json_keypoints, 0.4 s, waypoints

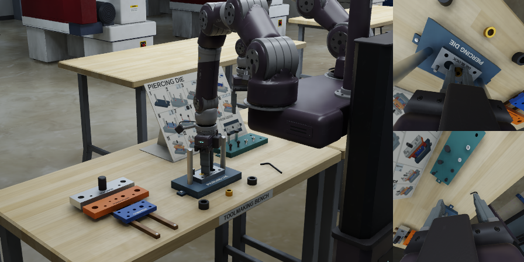R 452 -203 184, 0 0 -100, -67 -74 0, 70. L 395 57 55, -2 -1 -100, -39 92 0, 18. Base. Camera -681 1221 736, 66 -68 -33, -72 -69 0
{"right": {"points": [451.6, -203.1, 304.1, 481.9, -169.6, 184.2, 421.7, -236.4, 184.0]}, "left": {"points": [396.8, 58.6, 174.8, 387.1, 75.1, 54.8, 402.1, 39.7, 54.9]}, "base": [0.0, 0.0, 0.000]}

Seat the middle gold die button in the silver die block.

{"right": {"points": [451.3, -203.1, 304.0, 481.6, -169.5, 184.1, 421.4, -236.3, 184.0]}, "left": {"points": [396.0, 58.1, 176.5, 383.6, 81.1, 56.4, 404.1, 32.6, 56.6]}, "base": [0.0, 0.1, 0.000]}
